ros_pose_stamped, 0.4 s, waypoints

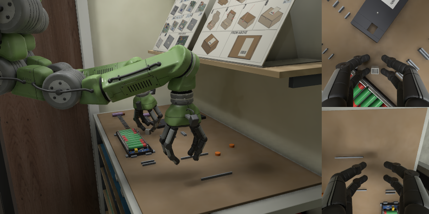R 464 -346 944, -1 0 -100, -100 0 1, 39, tips 19 -28 146, 18 28 146, -18 27 147, -18 -28 147. L 490 79 900, 19 17 -97, 68 -73 0, 26, tips 18 21 146, 18 -21 147, -18 -21 147, -18 21 146. Base. Camera 184 -1042 1279, 29 92 -25, 95 -32 -5
right_pose: {position: {x: 0.4642, y: -0.3460, z: 0.9443}, orientation: {x: 0.705, y: -0.709, z: -0.002, w: 0.003}}
right_gripper: {position: 0.0391}
right_thumb: {thumb_x: 0.0185, thumb_y: -0.0276, thumb_z: 0.1464}
right_index: {index_x: 0.0184, index_y: 0.0275, index_z: 0.1463}
right_middle: {middle_x: -0.0184, middle_y: 0.0274, middle_z: 0.1466}
right_ring: {ring_x: -0.0184, ring_y: -0.0276, ring_z: 0.1467}
left_pose: {position: {x: 0.4902, y: 0.0792, z: 0.8997}, orientation: {x: -0.923, y: -0.361, z: -0.122, w: 0.047}}
left_gripper: {position: 0.0256}
left_thumb: {thumb_x: 0.0183, thumb_y: 0.0211, thumb_z: 0.1463}
left_index: {index_x: 0.0184, index_y: -0.0205, index_z: 0.1467}
left_middle: {middle_x: -0.0184, middle_y: -0.0206, middle_z: 0.1465}
left_ring: {ring_x: -0.0184, ring_y: 0.0213, ring_z: 0.1464}
base: {forward: 0.0000, left: 0.0000, turn_left: 0.000}

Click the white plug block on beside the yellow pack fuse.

right_pose: {position: {x: 0.4641, y: -0.3460, z: 0.9444}, orientation: {x: 0.705, y: -0.709, z: -0.002, w: 0.003}}
right_gripper: {position: 0.0396}
right_thumb: {thumb_x: 0.0185, thumb_y: -0.0278, thumb_z: 0.1464}
right_index: {index_x: 0.0184, index_y: 0.0278, index_z: 0.1463}
right_middle: {middle_x: -0.0184, middle_y: 0.0278, middle_z: 0.1466}
right_ring: {ring_x: -0.0184, ring_y: -0.0282, ring_z: 0.1466}
left_pose: {position: {x: 0.4897, y: 0.0793, z: 0.8953}, orientation: {x: -0.923, y: -0.361, z: -0.121, w: 0.048}}
left_gripper: {position: 0.0119}
left_thumb: {thumb_x: 0.0183, thumb_y: 0.0145, thumb_z: 0.1462}
left_index: {index_x: 0.0184, index_y: -0.0126, index_z: 0.1467}
left_middle: {middle_x: -0.0184, middle_y: -0.0129, middle_z: 0.1465}
left_ring: {ring_x: -0.0184, ring_y: 0.0133, ring_z: 0.1464}
base: {forward: 0.0002, left: -0.0002, turn_left: 0.000}
